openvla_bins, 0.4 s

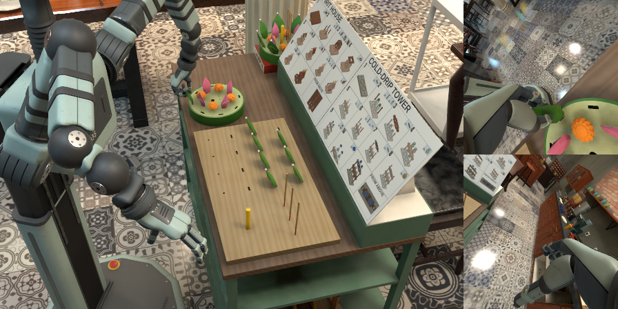R -101 165 962, 2 73 68, 97 15 -18, 81, tips 13 -10 103, 18 89 104, 3 90 105, -11 90 102. L -163 -224 1884, 36 63 69, 90 -42 -8, 6, tips 13 -29 104, 20 -47 105, 6 -48 105, -8 -35 52. Base. Camera 1214, -2 -73 -68

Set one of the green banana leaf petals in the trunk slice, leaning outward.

128 128 128 128 128 128 255 128 128 128 128 128 128 128 128 128 128 128 128 128 130 130 128 127 127 0 128 128 128 128 128 128 128 128 128 128 128 128 128 128 128
